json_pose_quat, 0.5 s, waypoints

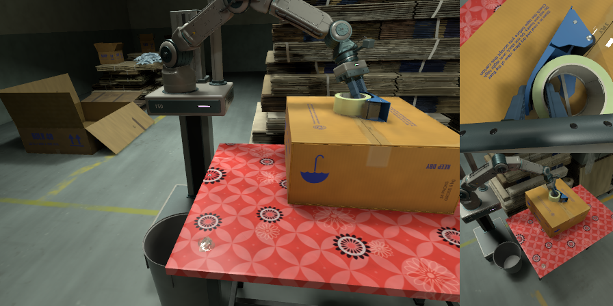R 348 699 981, 39 36 -85, 68 -74 0, 27. Camera 1268 409 1214, -89 -14 -43, -14 99 -4
{"arm": {"position": [0.348, 0.699, 0.981], "rotation": [0.100, -0.895, -0.348, -0.259], "gripper": 0.027}}

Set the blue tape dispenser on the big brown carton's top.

{"arm": {"position": [0.349, 0.699, 0.979], "rotation": [0.099, -0.896, -0.348, -0.259], "gripper": 0.060}}
